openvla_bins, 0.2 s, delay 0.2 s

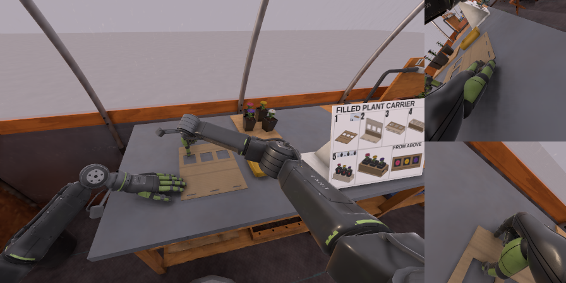R -113 33 697, -1 77 64, -20 -63 75, 34, tips 15 12 125, 14 78 125, 6 44 75, -10 40 66, -21 39 59. L -202 214 556, 16 70 70, -96 28 -6, 32, tips 55 -104 74, 27 -145 93, 5 -157 97, -18 -146 96, -39 -121 88. Base. Camera 1284, 0 -77 -64

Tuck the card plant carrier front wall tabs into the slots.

128 128 128 128 128 128 36 129 131 128 128 125 127 128 128 126 128 129 127 129 128 127 128 128 128 128 128 128 43 128 128 128 128 128 130 129 131 131 128 129 129 128 128 128 128 128 128
